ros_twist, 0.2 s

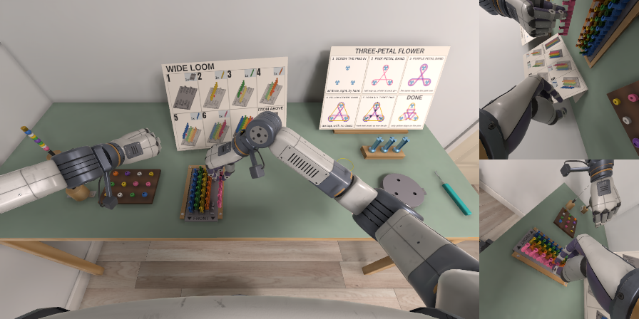R 470 58 90, 3 5 -100, -1 100 5, 0, tips 15 38 124, 16 56 125, 7 44 67, -10 40 60, -20 38 56. L 548 275 143, 75 24 -61, -31 95 -1, 5, tips 15 -33 124, 15 -61 125, 7 -44 75, -10 -40 65, -21 -39 60. Base. Head 0 53. Camera 124 1 633, 61 0 -80, 0 -100 0

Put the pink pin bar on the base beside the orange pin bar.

right_twist: {linear: {x: 0.014, y: 0.085, z: -0.077}, angular: {x: 0.02, y: 0.03, z: 0.00}}
right_gripper: {position: 0.000}
right_thumb: {thumb_x: 0.000, thumb_y: 0.000, thumb_z: 0.000}
right_index: {index_x: 0.000, index_y: 0.000, index_z: 0.000}
right_middle: {middle_x: 0.000, middle_y: 0.000, middle_z: 0.000}
right_ring: {ring_x: 0.000, ring_y: 0.000, ring_z: 0.000}
right_little: {little_x: 0.000, little_y: 0.000, little_z: 0.000}
left_twist: {linear: {x: -0.003, y: 0.030, z: -0.003}, angular: {x: 0.00, y: -0.01, z: 0.07}}
left_gripper: {position: 0.005}
left_thumb: {thumb_x: 0.000, thumb_y: 0.000, thumb_z: 0.000}
left_index: {index_x: 0.000, index_y: 0.000, index_z: 0.000}
left_middle: {middle_x: 0.000, middle_y: 0.000, middle_z: 0.000}
left_ring: {ring_x: 0.000, ring_y: 0.000, ring_z: 0.000}
left_little: {little_x: 0.000, little_y: 0.000, little_z: 0.000}
cmd_vel: {linear: {x: 0.000, y: 0.000}, angular: {z: 0.00}}
head: {pan: 0.00, tilt: 0.00}
